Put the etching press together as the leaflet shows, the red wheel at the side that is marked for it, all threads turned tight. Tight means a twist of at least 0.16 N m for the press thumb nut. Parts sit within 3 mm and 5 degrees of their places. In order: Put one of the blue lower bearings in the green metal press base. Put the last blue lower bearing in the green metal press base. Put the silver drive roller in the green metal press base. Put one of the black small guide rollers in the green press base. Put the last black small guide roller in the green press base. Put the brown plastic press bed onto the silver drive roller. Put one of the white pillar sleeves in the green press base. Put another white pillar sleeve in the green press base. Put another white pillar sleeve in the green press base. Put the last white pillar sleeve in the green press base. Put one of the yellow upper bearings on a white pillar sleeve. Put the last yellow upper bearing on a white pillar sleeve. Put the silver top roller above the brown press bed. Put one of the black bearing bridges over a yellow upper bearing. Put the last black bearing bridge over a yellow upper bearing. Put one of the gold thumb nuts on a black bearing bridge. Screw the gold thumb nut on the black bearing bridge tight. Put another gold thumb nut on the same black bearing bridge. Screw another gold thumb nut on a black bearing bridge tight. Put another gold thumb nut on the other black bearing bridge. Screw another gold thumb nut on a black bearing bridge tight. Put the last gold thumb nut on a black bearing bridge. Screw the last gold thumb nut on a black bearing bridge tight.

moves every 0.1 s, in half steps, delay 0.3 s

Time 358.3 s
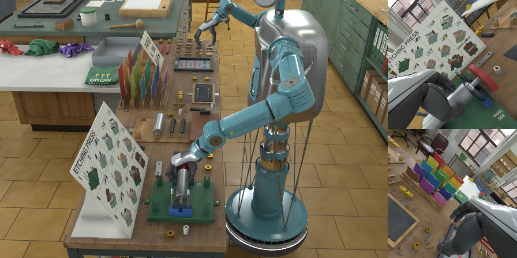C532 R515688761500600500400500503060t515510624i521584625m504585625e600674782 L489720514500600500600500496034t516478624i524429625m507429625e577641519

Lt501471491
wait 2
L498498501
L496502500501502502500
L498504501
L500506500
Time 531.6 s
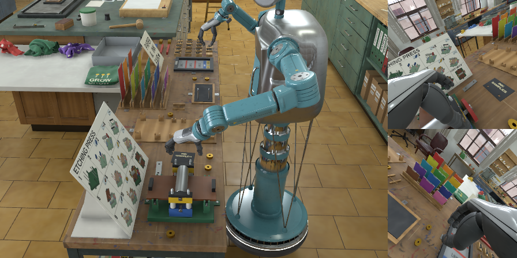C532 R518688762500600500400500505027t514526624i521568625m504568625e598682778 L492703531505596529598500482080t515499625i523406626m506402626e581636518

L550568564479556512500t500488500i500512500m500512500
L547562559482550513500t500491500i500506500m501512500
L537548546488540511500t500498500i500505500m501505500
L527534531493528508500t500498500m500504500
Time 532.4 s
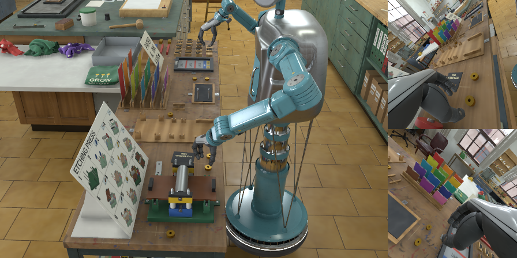C532 R518688762500600500400500505027t514526624i521568625m504568625e598682778 L510727551500600501566501425041t515481625i524426625m506425625e581638518

hold
hold
hold
L505512504
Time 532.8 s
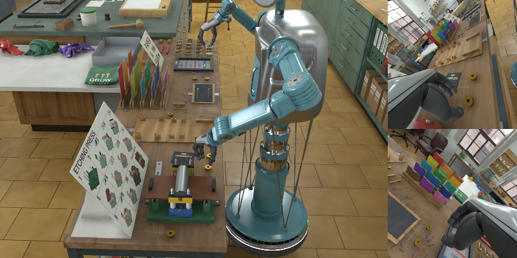C532 R518688762500600500400500505027t514526624i521568625m504568625e598682778 L510727552499600500566501425036t515479624i524427625m506427625e581638518

L510524510
L516534512499502498500
L515540510t500498500i500502500m500503500
L508538507t500492500i500508500m500508500
L505532504t500488500i500512500m500511500
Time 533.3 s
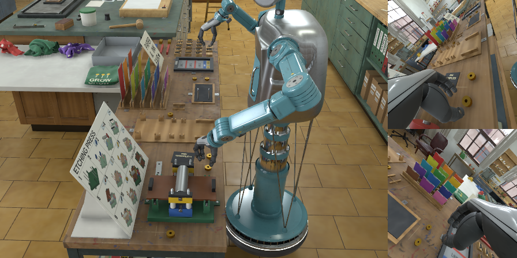C532 R518688762500600500400500505027t514526624i521568625m504568625e598682778 L511729553500600500566501425037t515479624i524427625m506427625e580639518

L502518499t501494499i500503499m500503499
Lt501486496i499505498m500506497
Lt502479493i498509497m499509496
Lt502478492i498511497m499511496
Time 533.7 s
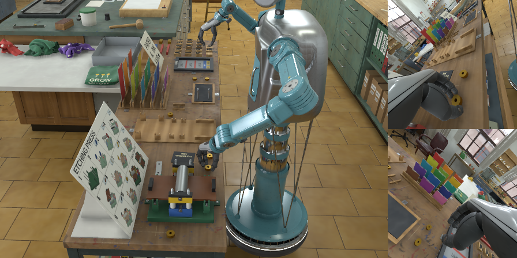C532 R518688762500600500400500505027t514526624i521568625m504568625e598682778 L513737554500600500565500424024t515473624i524434625m506434626e578642518

Li499512497
Lt502479492i499513496m500511496
hold
hold
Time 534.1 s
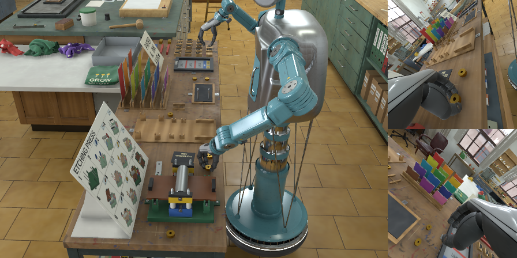C532 R518688762500600500400500505027t514526624i521568625m504568625e598682778 L513738554500600500565500424018t515468623i523435625m506436624e578643518

hold
L498482501
L497460499500498500500
L496432493500492500500
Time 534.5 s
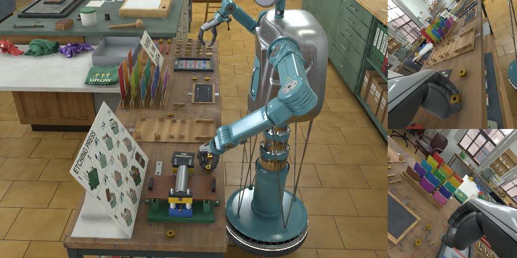C532 R518688762500600500400500505027t514526624i521568625m504568625e598682778 L513738554500600500565500424017t515468623i524435625m506436625e578643518

L494412485500484500500
L486400471500466500500
L478402457500450500500
L473418449500438500500
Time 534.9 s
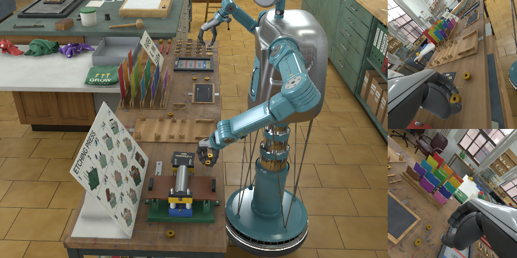C532 R518688762500600500400500505027t514526624i521568625m504568625e598682778 L512730553500600500567500426017t515468623i524435625m506436625e581638518

L473436444502434499500
L472452442502432499500e500446516
L470462443500432500500e493458513
L471466445500432500500
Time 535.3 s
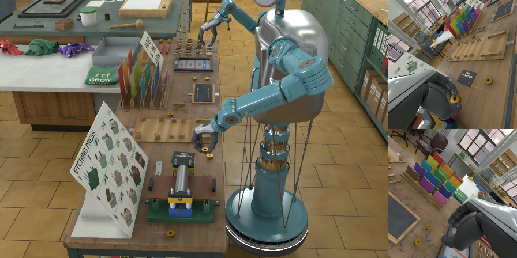C532 R518688762500600500400500505027t514526624i521568625m504568625e598682778 L508710545500600499588499452017t515468623i524435625m506436625e588624520

L472468442501432502500
L471468441501432502500
L469468442498432501500
L469468442498432501500
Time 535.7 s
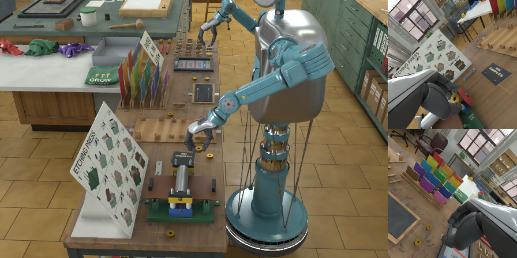C532 R518687762500600500400500505027t514526624i521568625m504568625e598682778 L502701533501600500600499499017t515468623i524435625m506436625e587616523

L472470442500432500500
L472470442500432500500
L470470443498432501500
L470470443498434501500
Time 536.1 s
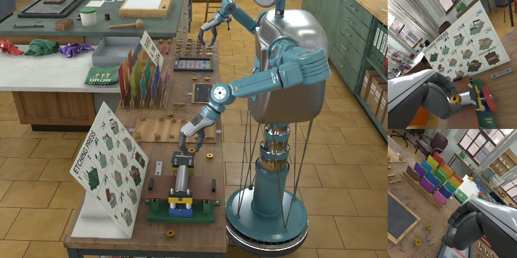C532 R518688762500600500400500505027t514526624i521568625m504568625e598682778 L496694520500600500588500547017t515468623i524435625m506436625e585620521

L472474442498434501500
L475480440499432498500
L475492443501432497500
L471508448499434498500
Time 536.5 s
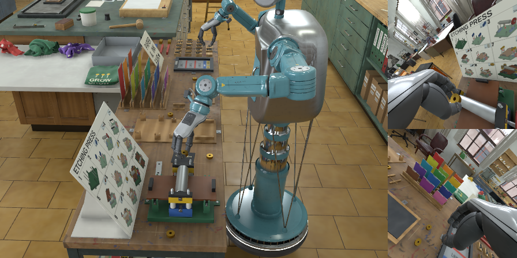C532 R518688762500600500400500505027t514526624i521568625m504568625e598682778 L489687506500600500550500587017t515468623i524435625m506436625e573642519

L470524450497436499500
L477554460497450499500
L483576470497466499500
L490572483497482499500
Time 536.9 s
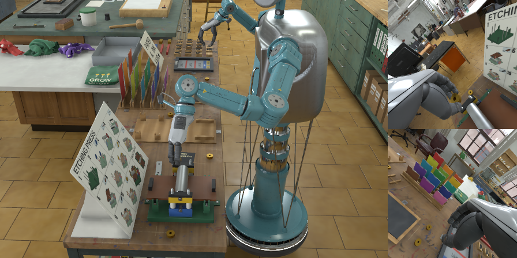C532 R518688762500600500400500505027t514526624i521568625m504568625e598682778 L484686494500600501502499600017t515468623i524435625m506436625e552660528

L495552496
L498528501
hold
hold
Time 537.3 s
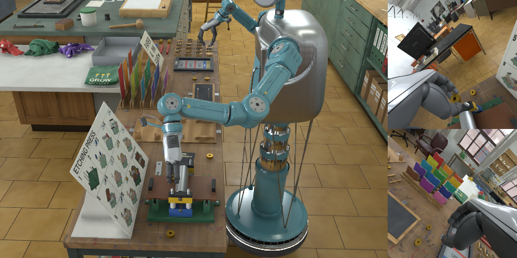C532 R518688762500600500400500505027t514526624i521568625m504568625e598682778 L481698489500600501480499598017t515468623i524435625m506436625e546664532

Lt501480493i497513496
hold
hold
hold
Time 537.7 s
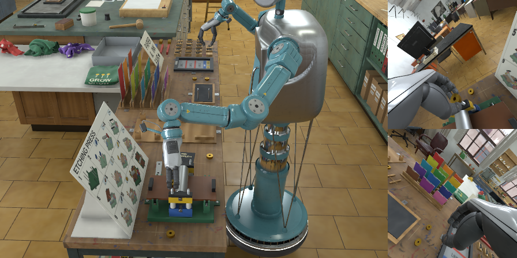C532 R518688762500600500400500505027t514526624i521568625m504568625e598682778 L481702489500600500480500598017t515468623i524435625m506436625e546665532

L500504500498500501500
L502508499496500500500
L502510499496500500500e506500494
L500508500497500502500
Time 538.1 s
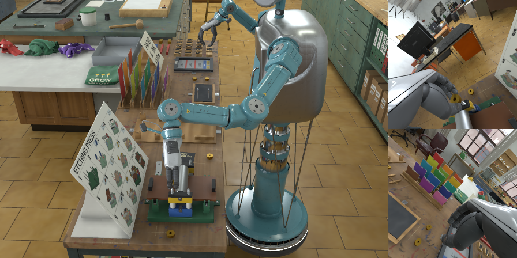C532 R518688762500600500400500505027t514526624i521568625m504568625e598682778 L481702489500600500480500598018t515469624i523436625m506436624e546665532

L498508501
L500512500
L500512500
L500512500
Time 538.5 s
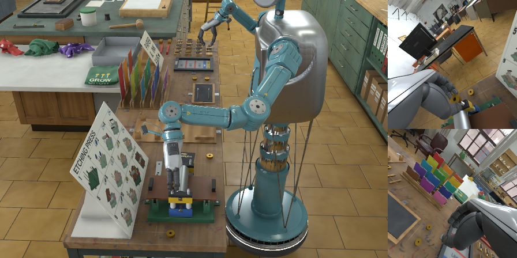C532 R518688762500600500400500504027t514526624i521568625m504568625e598682778 L481704489499600497480503598018t515469624i523436625m506436624e547666532

hold
hold
hold
L500508500
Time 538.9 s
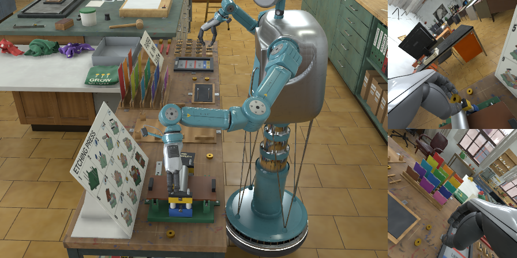C532 R518688762500600500400500505027t514526624i521568625m504568625e598682778 L481707489499600497480503598018t515469624i523436625m506437624e547667532

L500514500500504500500
L500510500500520500500
L502502499500540500500
L502502496500564500500
L502502496500584500500
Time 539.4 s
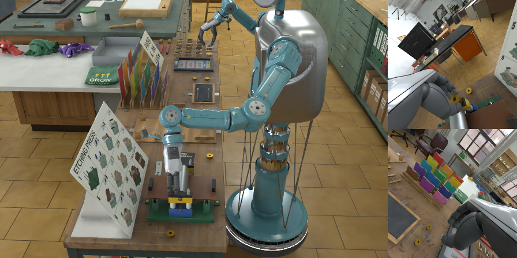C532 R518688762500600500400500505027t514526624i521568625m504568625e598682778 L481708489499600497481503598018t515469624i523436625m506437624e548667532

L502502496500598500500t501478492m500509497
L502502496500600500500t501483494i499509497m500506497
L502502496500586500500t500494498i500503499m500502499
L501502497500564500500t500501500i500499500m500499500
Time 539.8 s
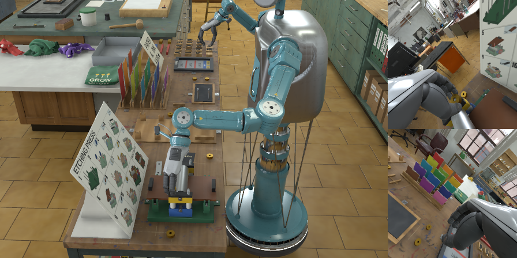C532 R518688762500600500400500504027t514526624i521568625m504568625e598682778 L481708489498600497524503597018t515469624i523436625m506437624e561664525

L500500496500536500500t500501500m500499500
Lt499502500i499499500m500498500
Lt499502500i500498500m500497500
Lt499503500i500496500m500496500
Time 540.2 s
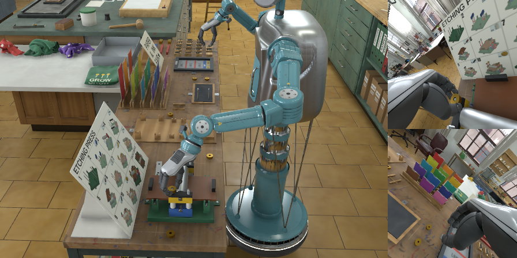C532 R518688762500600500400500505027t514526624i521568625m504568625e598682778 L481709488497600499576503565020t515470624i524435625m506436624e572650519

L500500500t500503500i500497500
Lt500503500i500499500m500498500
Lm500498500
Li501500500
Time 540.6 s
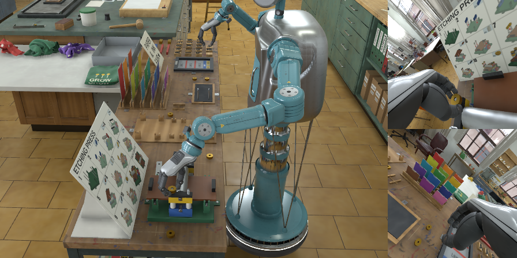C532 R518688762500600500400500505027t514526624i521568625m504568625e598682778 L481709488497600499579503561026t515473624i523432625m506433624e572650519

Lm500499501
Lt501501501
Li500499501
Li500499500
L500500500500494500500
L501502502502462496500e485528506
L499502503504426495500
L494500497508408493500
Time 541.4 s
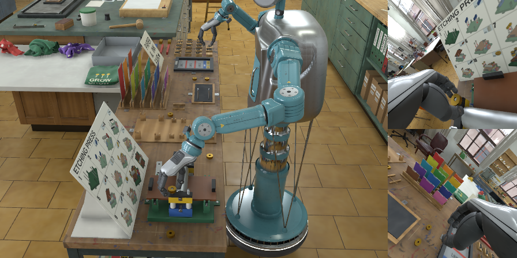C532 R518688762500600500400500505027t514526624i521568625m504568625e598682778 L481709488497600499579503561032t515477625i524430626m506430625e572650519

L495500491512410493500
L500500488512442493500
L509500483510478494500
L515502473
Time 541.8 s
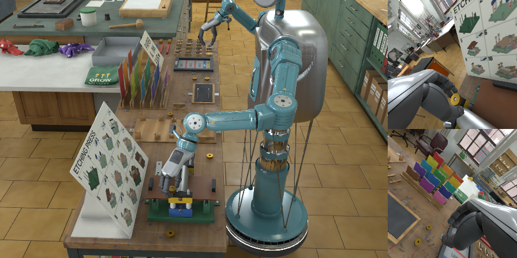C532 R518688762500600500400500505027t514526624i521568625m504568625e598682778 L481709488500600502545498589032t515477625i524430625m506430625e565660523

L514504464t499498499
L501504461t499495499
L482504464t500492499
L465502483t503491499
